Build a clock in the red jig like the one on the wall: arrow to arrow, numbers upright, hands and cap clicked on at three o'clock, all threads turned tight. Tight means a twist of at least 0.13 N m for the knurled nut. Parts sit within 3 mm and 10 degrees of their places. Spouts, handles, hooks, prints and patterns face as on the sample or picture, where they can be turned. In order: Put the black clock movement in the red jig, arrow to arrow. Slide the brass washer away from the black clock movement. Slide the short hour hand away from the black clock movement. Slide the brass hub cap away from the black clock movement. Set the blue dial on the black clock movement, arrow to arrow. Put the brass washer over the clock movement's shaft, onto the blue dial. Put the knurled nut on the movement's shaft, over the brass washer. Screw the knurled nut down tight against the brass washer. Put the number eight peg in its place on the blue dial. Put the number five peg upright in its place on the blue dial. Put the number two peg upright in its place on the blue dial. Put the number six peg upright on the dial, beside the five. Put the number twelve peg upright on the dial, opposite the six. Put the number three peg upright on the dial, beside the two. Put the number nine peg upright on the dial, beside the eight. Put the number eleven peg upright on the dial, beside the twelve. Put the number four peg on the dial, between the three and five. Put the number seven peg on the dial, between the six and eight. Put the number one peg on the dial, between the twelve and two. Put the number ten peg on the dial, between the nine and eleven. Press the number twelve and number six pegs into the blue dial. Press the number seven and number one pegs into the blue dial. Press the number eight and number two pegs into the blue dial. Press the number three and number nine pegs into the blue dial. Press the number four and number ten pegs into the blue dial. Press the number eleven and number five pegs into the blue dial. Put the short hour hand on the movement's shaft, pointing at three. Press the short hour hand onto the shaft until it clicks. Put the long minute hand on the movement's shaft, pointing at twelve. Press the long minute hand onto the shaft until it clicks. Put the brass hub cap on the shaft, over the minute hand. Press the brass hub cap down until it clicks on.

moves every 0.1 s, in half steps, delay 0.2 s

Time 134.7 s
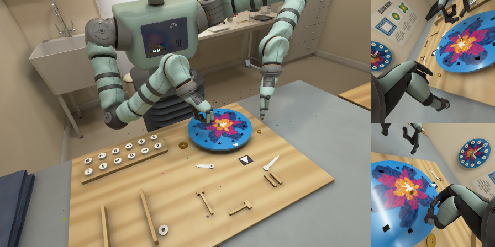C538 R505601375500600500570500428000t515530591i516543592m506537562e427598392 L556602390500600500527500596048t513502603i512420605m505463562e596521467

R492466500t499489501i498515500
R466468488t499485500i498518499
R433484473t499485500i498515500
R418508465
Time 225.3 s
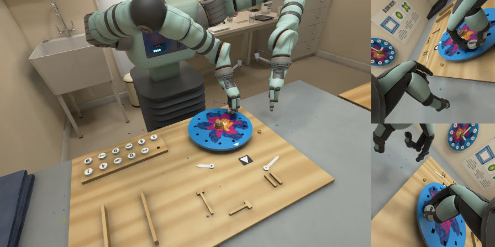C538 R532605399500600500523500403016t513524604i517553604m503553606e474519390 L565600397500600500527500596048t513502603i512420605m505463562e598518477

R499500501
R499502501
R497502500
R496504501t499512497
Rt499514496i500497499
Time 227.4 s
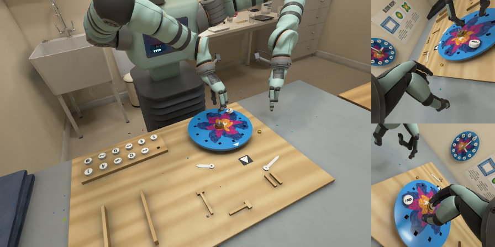C538 R512597392500600500554500416032t513517604i517561605m504562606e449511375 L565600397500600500528500596048t513502603i512420605m505463562e598518477

R381498464500444503500
R381498464500442503500e316502500
R381500464501442501500e327490529
R384502464501444501500e347480548
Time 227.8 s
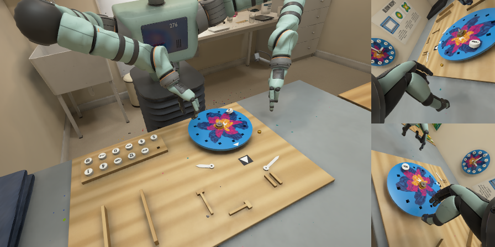C538 R487597384500600500585500448032t513517604i517561605m504562606e409514368 L565600397500600500527500596048t513502603i512420605m505463562e598519478

R393512466500448500500
R412526471500456500500e437482538
R447542481501474501500e479506509
R479550489501490501500
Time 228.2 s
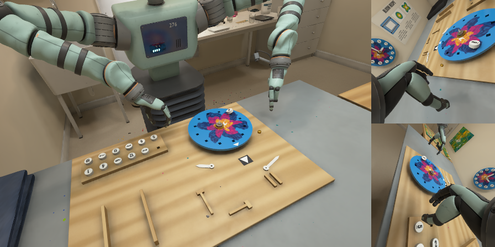C538 R463600377501600500599499484032t513517604i517561605m504562606e383510378 L565599397500600500527500596048t513502603i512420605m505463562e598518477

R494546497
R499532499
R499516501
hold
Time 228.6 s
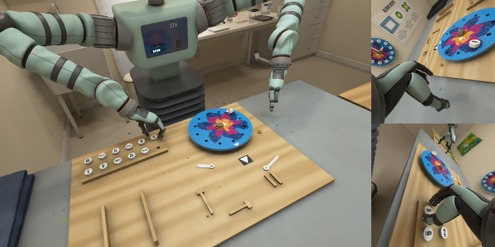C538 R461610375500600501599500489032t513517604i517561605m504562606e382517375 L565600397500600500527500596048t513502603i512420605m505463562e598519477

hold
hold
Rt500503500i500498500m500497499
Rt500505500i500493500m500494500
Ri500496500m500495500
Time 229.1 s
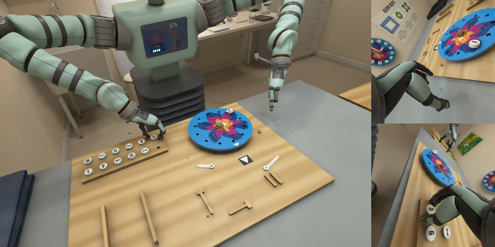C538 R461610375500600500599500489031t513518604i517561605m504562605e382518375 L565600397500600500527500596048t513502603i512420605m505463562e598519477

Rt500505500i500496500m500495500
Rt500505500i500496500m500495500
hold
Rt500501500i500501500m500499500
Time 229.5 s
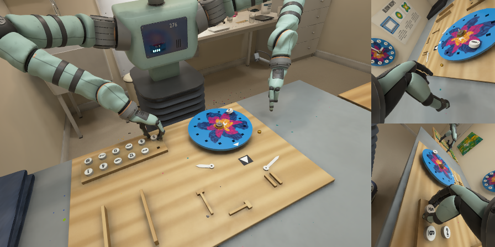C538 R461610375500600500599500489022t513521605i517556605m504556605e382518375 L565600397500600500527500596048t513502603i512420605m505463562e598519477

Rt500506498i500498499m500498499
Rt501513496i500494498m500497498
Rt501516495i500491497m500495498
R499494501
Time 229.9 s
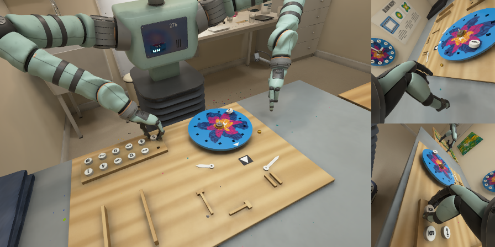C538 R461610375500600500599500489018t513524604i517554605m504555605e382518375 L565600397500600500527500596048t513502603i512420605m505463562e598519477

R499476501t500509498i500494499
R503456503
R524438513
R550432527i499495498
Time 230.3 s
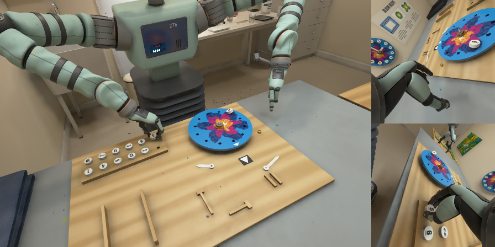C538 R461606375500600500599500489017t513524604i518553605m503554605e382514377 L565600397500600500527500596048t513502603i512420605m505463562e598518477

R579456540
R602484550
R612496554t500511497e613524454
R612500554t500513496i500493498m500495498e623522464
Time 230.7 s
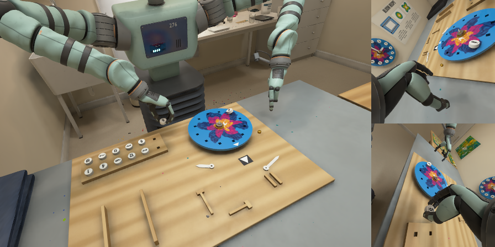C538 R477597383499600500599501489017t513524604i517553605m503554605e395510372 L565600397500600500527500596048t513502603i512420605m505463562e598519477

R600508551t501515496i500492498m500494498e614532475
R582520543e597542483
R547528527m501493498e557542487
R517532512i499491497e524542491
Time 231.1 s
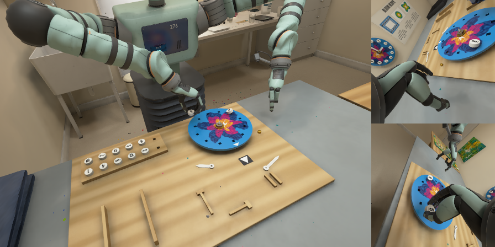C538 R499599393499600500599501489016t513525604i518552605m503554605e420516366 L565600397500600500528500596048t513502603i512420605m505463562e598519478

R500522503t500512497i499493498m501494498e504528493
Rt500509497i499494498e501510499
Rt500510497 L499498501
Rm500495498
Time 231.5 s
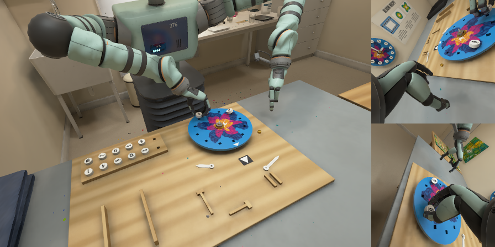C538 R501604395500600501599500489016t513525604i517552605m504554605e423521365 L565600397500600500527500596048t513502603i512420605m505463562e598518477

R499498501i500495498
R499500501
R499504501
R497504500
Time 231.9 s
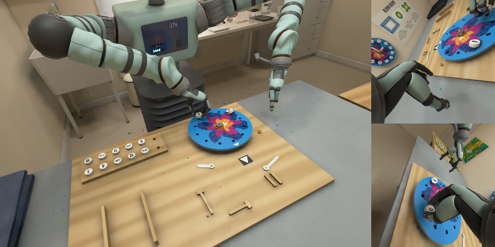C538 R501604395500600500599500489016t513524604i517552604m503554605e423522365 L565600397500600500527500596048t513502603i512420605m505463562e598518477

R497504500
R497504503
R497504503
hold
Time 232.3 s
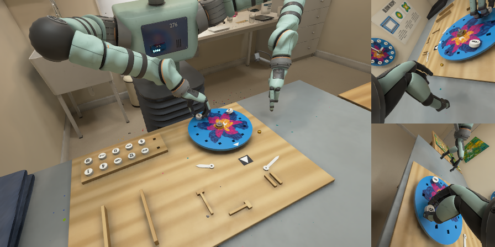C538 R501606394500600500599500489016t513524604i518552604m503554605e423523365 L565600397500600500527500596048t513502603i512420605m505463562e598518477

Rt500512496i500494498m500495498
Rt500514496i500493498m500494498
Rt501515496i499492498m500493498
Rt500511497i499494498m501495498
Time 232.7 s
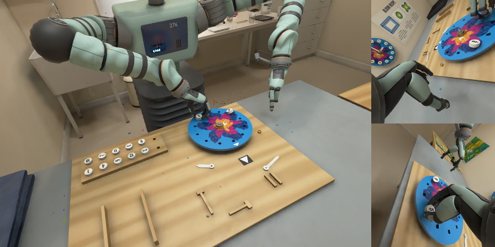C538 R501606395500600500599500489016t513525604i518552604m503554605e423524365 L565600397500600500527500596048t513502603i512420605m505463562e598518477

R499498501t500504499i500498499m500498499
R499496501t500499500i501500500m500501500
Rt500499500i500501500m500501500
R499492501t500498500i500502500m500502500
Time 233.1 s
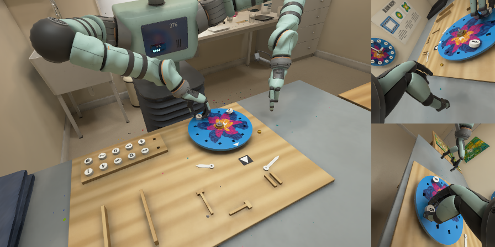C538 R501606395500600500599500489018t513523604i518553605m503555605e423523365 L565600397500600500527500596048t513502603i512420605m505463562e598518477

R497476500t500498500i500503500m500503500
R492462497t500495500i500506500m500506500
R469458482
R445460462i500505501
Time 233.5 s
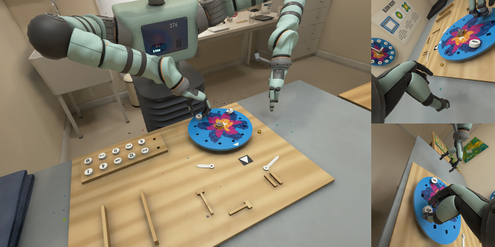C538 R501602394500600500599500489024t513521604i518556605m503558605e422519366 L565600397500600500527500596048t513502603i512420605m505463562e598518477

R422474444
R410490434e409464526
R406498429t500499500e417464532
R409498432e434462535
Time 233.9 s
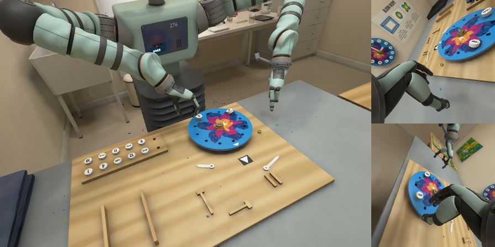C538 R486596383500600500599500489031t513518604i518561606m503562605e403511370 L565600397500600500527500596048t513502603i512420605m505463562e598519477

R427498446e460464530
R443500460e482468522
R451500466e501464518
R453500462499500501500e480492514
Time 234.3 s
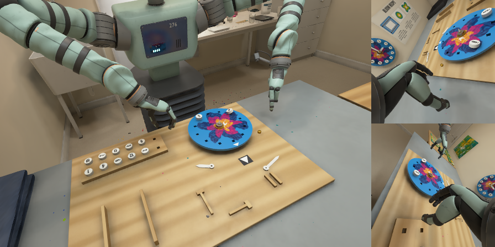C538 R469597370501600501599499489032t513517604i518561606m503562605e392504376 L565600397500600500527500596048t513502603i512420605m505463562e598519477

R446516457e433552508
R439532459e416586507
R454542472e449570501
R479546489e490544490
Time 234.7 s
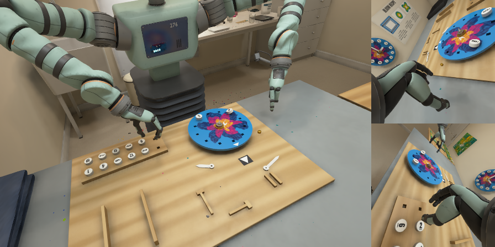C538 R458601361500600500599500489032t513517604i518561606m503562605e380511379 L565600397500600500527500596048t513502603i512420605m505463562e598518477

R496540498e508534485
R503530500e505530487
R501514504
R498502504
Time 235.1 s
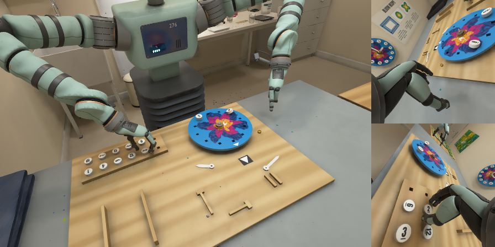C538 R455610359500600500599500489032t513517604i518561606m503562605e378519377 L565600397500600500527500596048t513502603i512420605m505463562e597518477

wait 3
Ri500500499
Rt500505500i500494500m500495500
hold
Rm500495500
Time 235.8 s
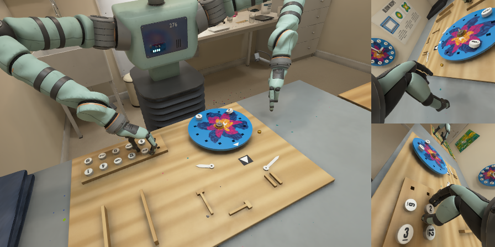C538 R455610359500600500599500489032t513517604i518561605m503561605e378520377 L565600397500600500527500596048t513502603i512420605m505463562e598518477

Rt500504500i500494500m500494500
Rt500504500
Rt500504500
Rt500503499i500496499m500499499
